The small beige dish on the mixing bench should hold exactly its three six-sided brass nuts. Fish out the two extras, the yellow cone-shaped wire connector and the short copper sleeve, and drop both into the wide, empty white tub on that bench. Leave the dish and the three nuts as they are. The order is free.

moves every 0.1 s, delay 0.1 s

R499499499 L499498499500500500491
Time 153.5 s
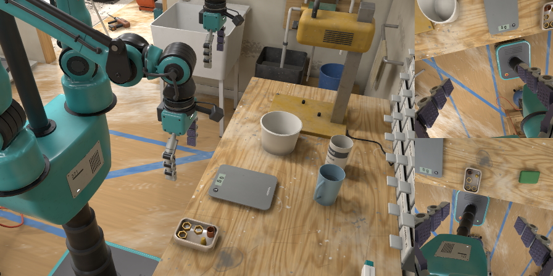C539 R486649409500600500468500405116e390544421 L506638521500600500468500405116e405542508

R496499491 L498504492500499500500
R491498477 L498514480500498500481
R486498463 L498525466500496500500
R483498453 L498533456500495500491
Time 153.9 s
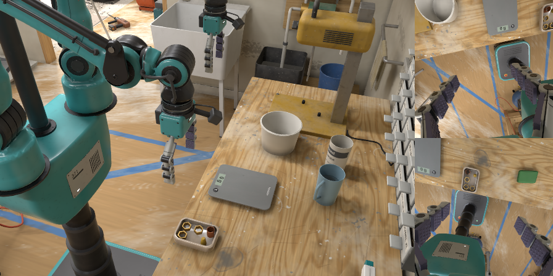C539 R484649403500600500468500405116e389544420 L506643515500600500470500405097e407543508

R482499449 L498537450500495500500
R482499448 L498539448500495500490
R483499452 L498539448499495500500
R485499458 L498539448499494500490
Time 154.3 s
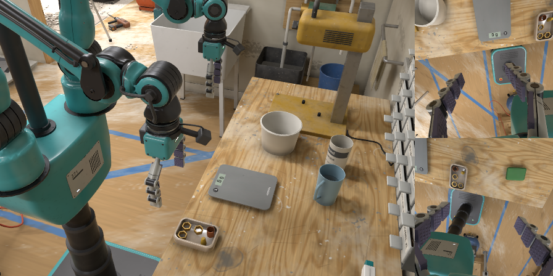C539 R478649386500600501468501405116e387544418 L505656498500600501476501403079e415543506

R489499470 L498539448499494500500
L498539448499494500491
R497498494 L498540449499495500500
L499540449499495500490
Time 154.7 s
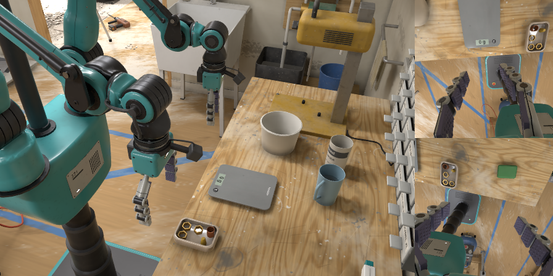C539 R475649378500600500468500405116e387544417 L505671480500600501483501401061e427546501

L499540449499495500500
L499540449499494500490
L498541450499494500500
L498541450499494500491
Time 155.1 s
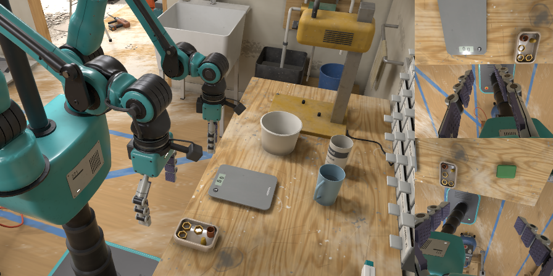C539 R475649378500600500468500405116e387544417 L504685462500600501490501401041e440553491

L498541451499495500500
L498542451499495500500
L498543452500495500500
L499544453500494500500
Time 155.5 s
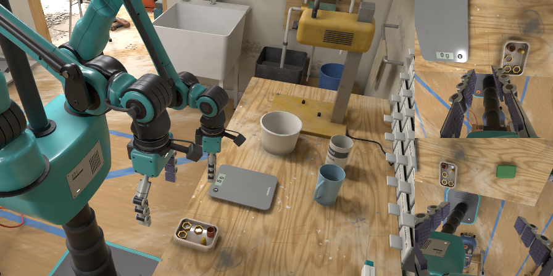C539 R475649378500600500468500405116e387544417 L504700445500600501496501400033e450563478

L499545454499495500500
L499546456499495500500
L498543463
L499537471
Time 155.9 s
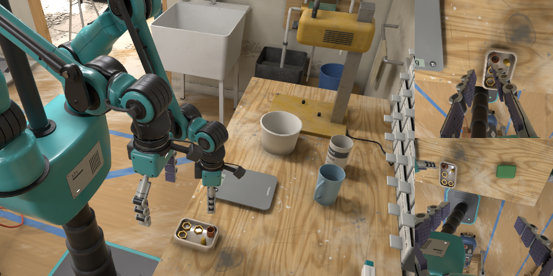C539 R475649378500600500468500405116e387544417 L503717430500600501502501400033e457577465

L499525482
hold
L499503498
hold
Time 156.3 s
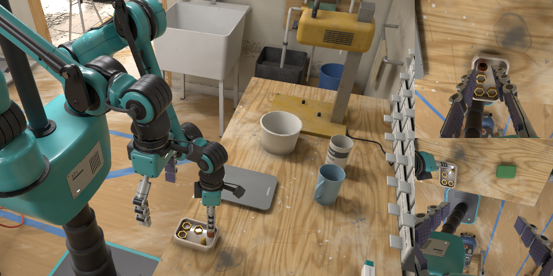C539 R475649378500600500468500405116e387544417 L503724425500600500502500400033e460583460

hold
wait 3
R499497502 L499497502
L499496502
hold
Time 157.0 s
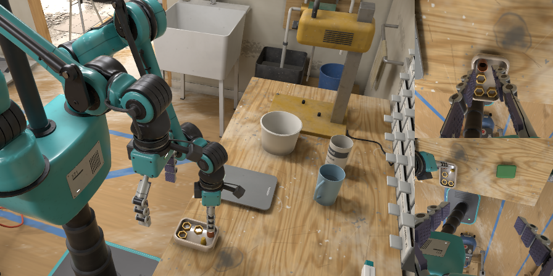C539 R475648378500600500468500405116e386544417 L503723425500600500502500400033e459583461

hold
hold
L500507502
L500515502
